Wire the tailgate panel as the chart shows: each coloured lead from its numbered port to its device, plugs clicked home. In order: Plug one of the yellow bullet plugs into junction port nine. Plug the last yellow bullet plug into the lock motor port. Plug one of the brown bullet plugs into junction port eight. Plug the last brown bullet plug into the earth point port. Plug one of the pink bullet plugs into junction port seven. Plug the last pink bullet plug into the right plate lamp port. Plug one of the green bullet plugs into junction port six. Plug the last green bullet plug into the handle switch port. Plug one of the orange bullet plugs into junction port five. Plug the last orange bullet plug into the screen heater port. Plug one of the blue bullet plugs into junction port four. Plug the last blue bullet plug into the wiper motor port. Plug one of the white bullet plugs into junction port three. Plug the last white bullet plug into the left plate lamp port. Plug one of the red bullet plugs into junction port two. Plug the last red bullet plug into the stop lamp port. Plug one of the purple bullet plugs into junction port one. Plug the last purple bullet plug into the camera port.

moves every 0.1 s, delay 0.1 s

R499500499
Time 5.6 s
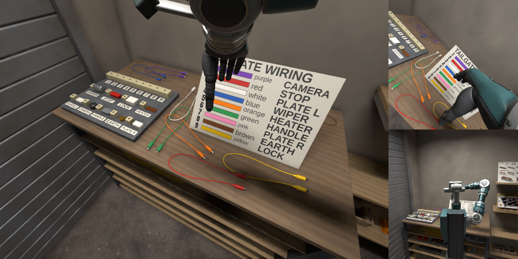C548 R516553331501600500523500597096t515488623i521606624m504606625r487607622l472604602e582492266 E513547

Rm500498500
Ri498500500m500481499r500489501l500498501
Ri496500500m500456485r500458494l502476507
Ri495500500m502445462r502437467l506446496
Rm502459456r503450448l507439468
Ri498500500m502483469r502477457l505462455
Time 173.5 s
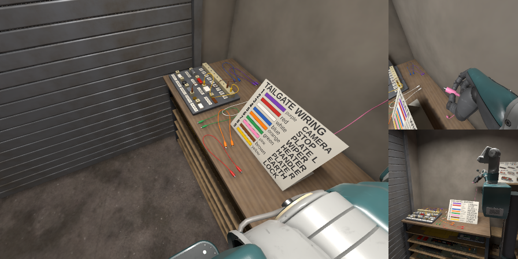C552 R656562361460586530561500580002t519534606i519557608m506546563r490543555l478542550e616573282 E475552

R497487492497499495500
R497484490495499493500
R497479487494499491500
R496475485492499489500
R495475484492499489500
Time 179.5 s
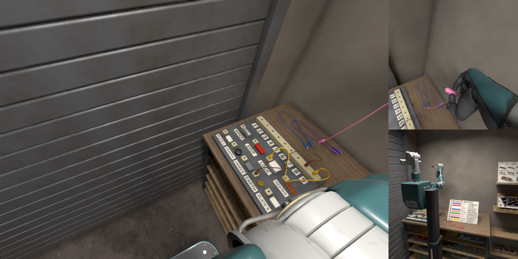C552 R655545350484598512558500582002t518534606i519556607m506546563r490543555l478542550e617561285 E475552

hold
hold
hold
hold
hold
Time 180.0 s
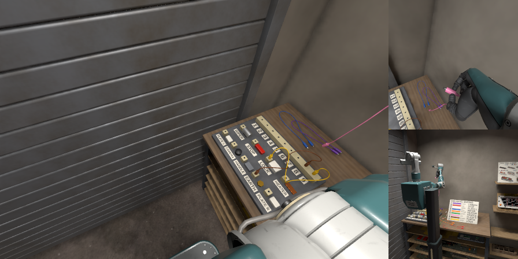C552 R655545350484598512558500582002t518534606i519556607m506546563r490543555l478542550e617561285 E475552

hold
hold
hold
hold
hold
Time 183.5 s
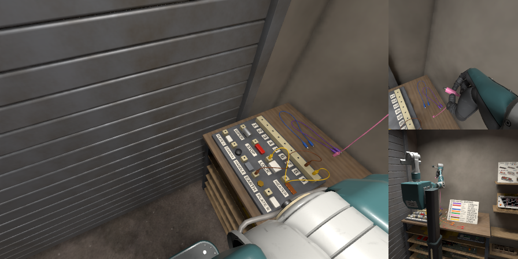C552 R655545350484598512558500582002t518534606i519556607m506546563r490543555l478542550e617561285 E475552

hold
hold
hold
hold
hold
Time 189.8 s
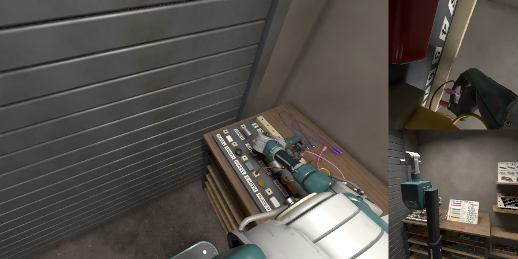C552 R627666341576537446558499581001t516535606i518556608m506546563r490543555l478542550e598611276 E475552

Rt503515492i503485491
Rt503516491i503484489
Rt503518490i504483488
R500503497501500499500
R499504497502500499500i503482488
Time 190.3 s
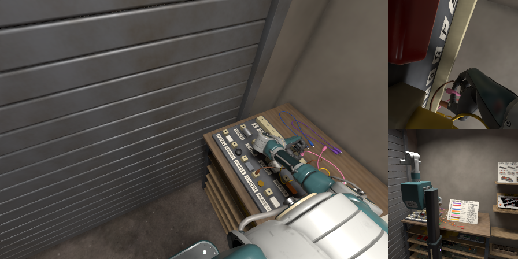C552 R627667341576537447558499581001t516535606i519556608m506546563r490543555l478542550e597611275 E475552

R499505497
R500507497
R500508497500500500500
R499509496
R499509496
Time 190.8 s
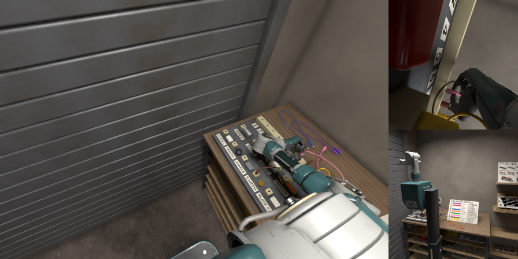C552 R628668342576538448558496581001t514535606i519556608m506546563r490543555l478542550e597612276 E475552

R499508496
R499506497
hold
hold
R500504497t505516492i503484490m500499501r500500501l500500501
R500502497500500499500t504507496i501494495m500499504r500499502l501498502
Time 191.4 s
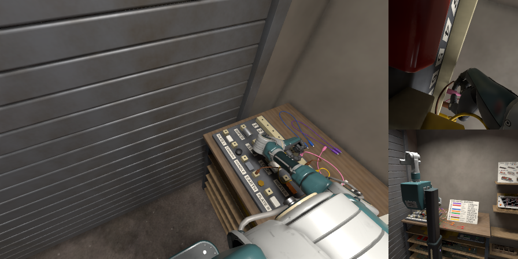C552 R628668342576539448558496581001t515535606i519556608m506545563r490543556l478542550e597612276 E475552

R500500498t503497500i499505499m500499508r500498506l501497505
R500499498t503494502i499509500m500499510r500498509l501498508
R499498499t502492502i499510500
R499495499t501494501i499506500
R497492500t500498500i500501500r500500502
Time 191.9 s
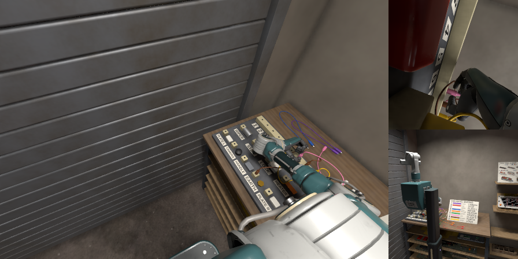C552 R627668341576538448558496581013t518527607i518566607m506544574r490541565l479539559e597612275 E475552

R496489500
R494482502501501501500t500501499
R493474504502502503500e508489504
R493465505506506508500
R494459504510511512500
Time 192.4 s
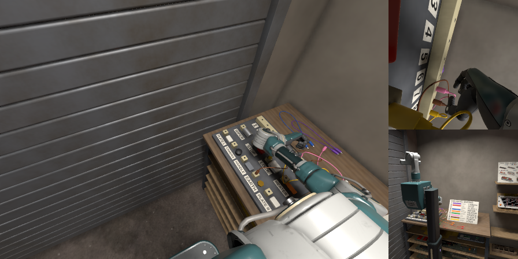C552 R624656344570547446563496578012t518528606i518566608m506544574r490540566l479539559e600608276 E475552

R497458502514514516500
R500462500516516518500
R505467499518517518500
R509472496520517517500
R515478494521517515500
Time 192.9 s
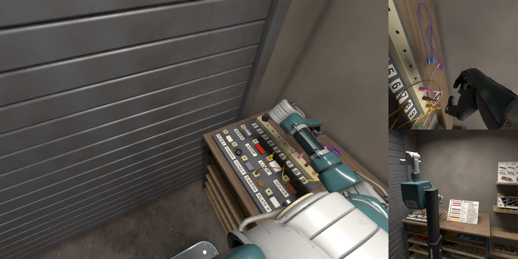C552 R624641344538577450582497558012t518528606i518566608m506544574r490540566l479539559e602607273 E475552

R520483491521518514500
R525488489522518512500
R529492488522519510500
R530495486520521507500e493510489
R530495487519523505500e493508494
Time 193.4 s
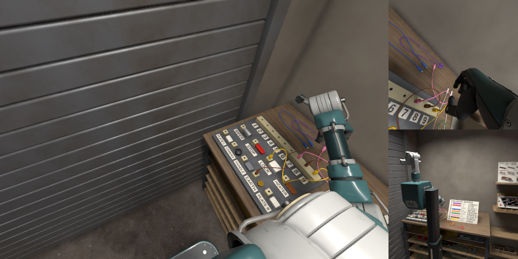C552 R636636340507597476597499526012t518528606i518566608m506544574r490540566l479539559e599613265 E475552

R530496487518525503500e492508497
R529496488518526501500e492508501
R528496487517526499500
R528496488516526498500
R527496488515527497500
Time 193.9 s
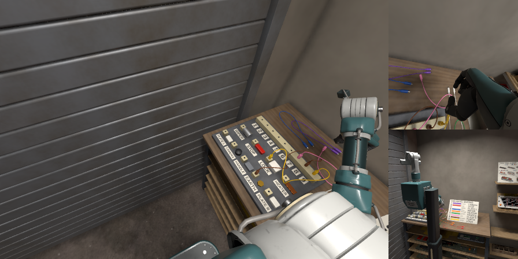C552 R651635335502600507598500481012t518528606i518566608m506544574r490540566l479539559e595617265 E475552

R527497488514528495500
R526497488513528494500
R525497489512527493500e497499510
R522497490510524493500e499498510
R518498492508520493500e500498509
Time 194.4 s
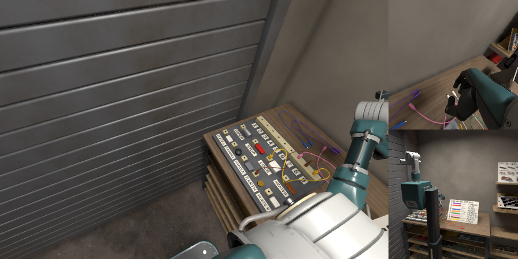C552 R666633330521594525576500435012t518528606i518566608m506544574r490540566l479539559e592618270 E475552

R513498494506515494500
R509498496504511496500
hold
R500499498501502499500
R499499499
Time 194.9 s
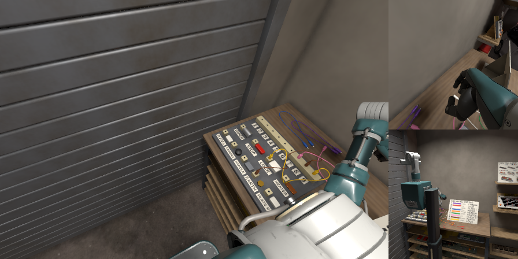C552 R670632329529592526567500425012t518528606i518566608m506544574r490540566l479539559e591617272 E475552

hold
hold
B507498499
B520495499
B535491498
B544488499
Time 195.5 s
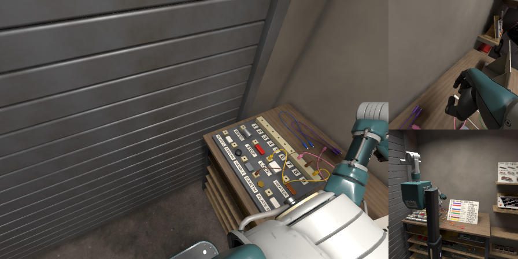C552 R670632330530592527567501425012t518528606i518566608m506544574r490540566l479539559e591618277 E475552

B546488499
B542489499
B531492498
B517495499
hold
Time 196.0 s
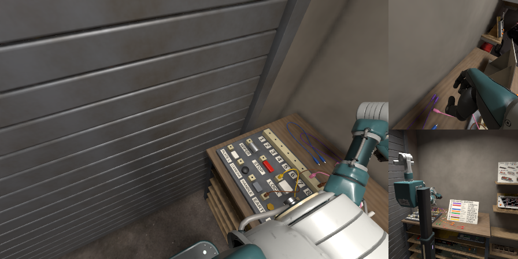C552 R670632328530592526567500425012t518528606i518566608m506544574r490540566l479539559e592617270 E475552

hold
hold
hold
hold
hold
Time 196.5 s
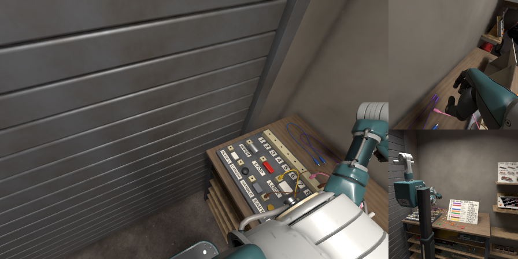C552 R670632329530592527567500425012t518528606i518566608m506544574r490540566l479539559e591617273 E475552

hold
hold
R499500499
R499508500
R499518501
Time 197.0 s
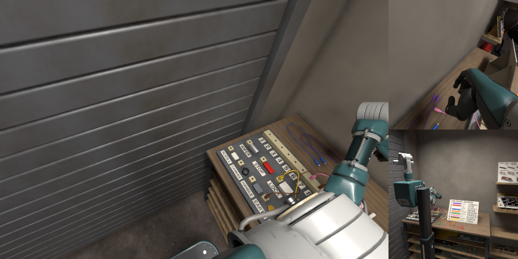C552 R670633329530592527567500425012t518528606i518566608m506544574r490540566l479539559e591618272 E475552

R499530501
R499538501
R499546502
R498551502500500500500e494505500
R498551502
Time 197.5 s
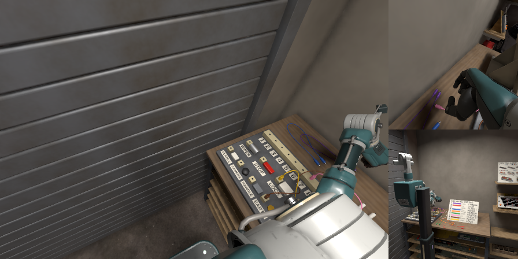C552 R670652331529592526567500425012t518528606i518566608m506544574r490540566l479539559e587621272 E475552

R499547500
R499540500
R499534500
R499525500500500500500
R499518500
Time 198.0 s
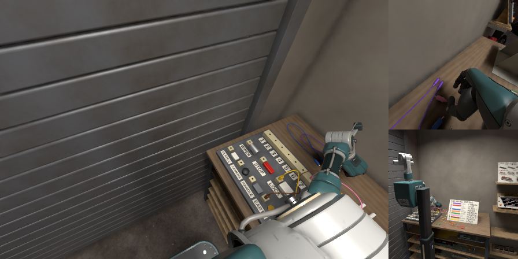C552 R670674331529592526567500426012t518528606i518566608m506544574r490540566l479539559e584622274 E475552

R499510500
R499505499
R499502499
hold
hold
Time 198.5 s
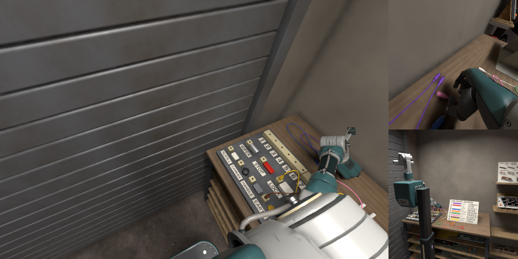C552 R670678332529592526567500426012t518528606i518566608m506544574r490540566l479539559e584622275 E475552

hold
R501502502502500499500
R503506505503500497500
R504511508504500495500
R505514510505500494500
R504514508506500495500
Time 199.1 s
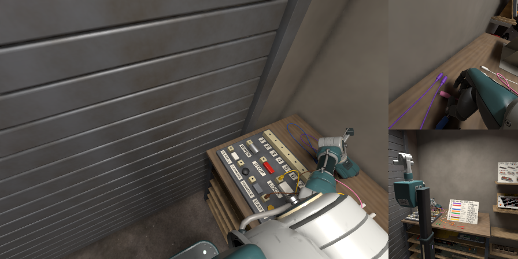C552 R672681335534589530567500426012t518528606i518566608m506544574r490540566l479539559e584621278 E475552

R503513505505500496500
R501510502503500497500
R501506500502500497500
R500502499
hold
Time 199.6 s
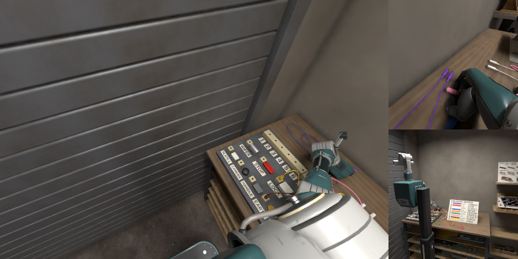C552 R674687337539585536567500426012t518528606i518565608m506544574r490540566l479539559e585620280 E475552

hold
hold
Rt500502500i500498500
R499500499t500505500i500495500
hold
Ri501495500
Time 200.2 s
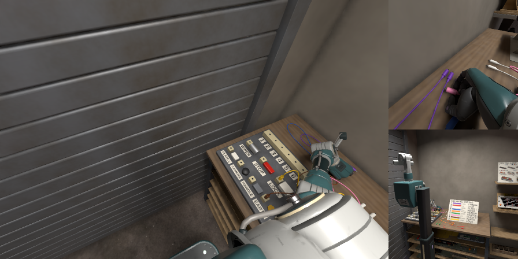C552 R674687337539585535567500426007t518531606i518563608m506544574r490540566l479539559e585619280 E475552

Rt500502500i501495500
hold
R499500499i499500500
Rt500504497i500494497m500500499r500500499
Rt501511494i502488494m500500497r500500497l500500497
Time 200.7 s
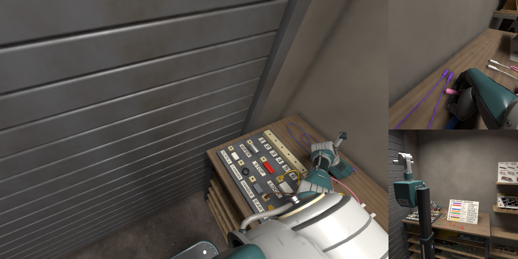C552 R674687337539585535567500426003t518533606i518559608m506544574r490540566l479539559e585619281 E475552

Rt502517491i504483490l501500497
Rm500500497r500500497
Rt502517491m500500497r500500497l501501498
Ri503484491m500500497l500500498
Rm500500497r500500497l500500498
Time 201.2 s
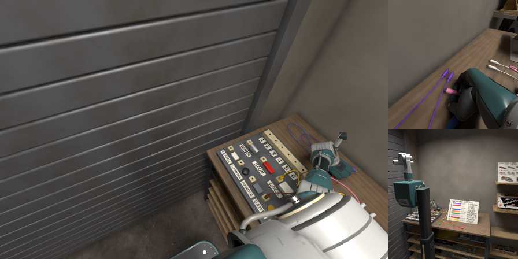C552 R674687337539585535567500426000t518535606i519556607m506544569r490540562l479540556e585619281 E475552

R499500500t502517490m500500497r500500497l500500498
hold
Rt502518490i503483490m500500497r500501497l500501498
hold
hold
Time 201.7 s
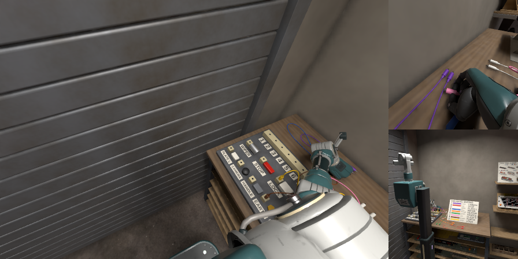C552 R674687338539585535567500426000t518535606i519556608m506544565r490541558l479540553e585619281 E475552

R499490499499497501500m500501498r500501499l500501499
R499478499498494502500
R498464497496490503500t501516491i503485490m500501499r500501499l500501499
R495456494494486505500t501512494i502489494m500501499r500501499
R488453489492481507500i502488493e509503466
